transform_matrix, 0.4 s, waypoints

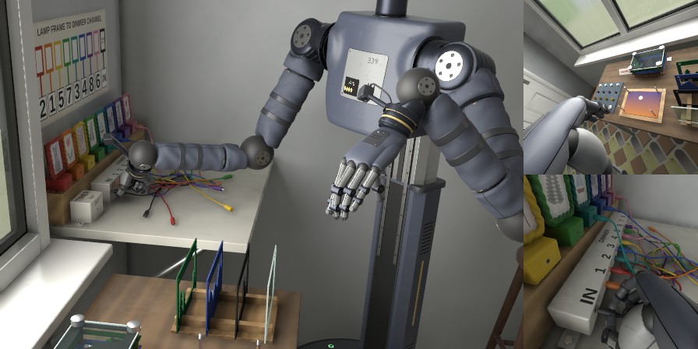R 503 -506 15, 33 -37 -87, -74 -67 0, 0, tips 16 36 106, 18 56 108, 6 45 63, -10 42 56, -22 42 51. L 422 293 260, 0 0 -100, -100 0 0, 96, tips 15 12 123, 21 -106 124, 4 -106 125, -13 -107 122, -28 -104 102. Base. Camera 1150 934 646, -59 -74 -34, -79 61 5
right matrix: 0.580 -0.743 0.335 0.503 -0.643 -0.670 -0.371 -0.506 0.500 0.000 -0.866 0.015; gripper: 0.000; thumb: 0.016 0.036 0.106; index: 0.018 0.056 0.108; middle: 0.006 0.045 0.063; ring: -0.010 0.042 0.056; little: -0.022 0.042 0.051
left matrix: 0.000 -1.000 0.001 0.422 -1.000 0.000 -0.002 0.293 0.002 -0.001 -1.000 0.260; gripper: 0.096; thumb: 0.015 0.012 0.123; index: 0.021 -0.106 0.124; middle: 0.004 -0.106 0.125; ring: -0.013 -0.107 0.122; little: -0.028 -0.104 0.102
base: 0.000 0.000 0.000

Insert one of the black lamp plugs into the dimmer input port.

right matrix: 0.550 -0.773 0.317 0.513 -0.670 -0.634 -0.386 -0.514 0.500 0.000 -0.866 0.015; thumb: 0.020 0.053 0.096; index: 0.023 0.039 0.097; ring: -0.011 0.042 0.056
left matrix: 0.000 -1.000 0.000 0.423 -1.000 0.000 -0.001 0.292 0.001 0.000 -1.000 0.260
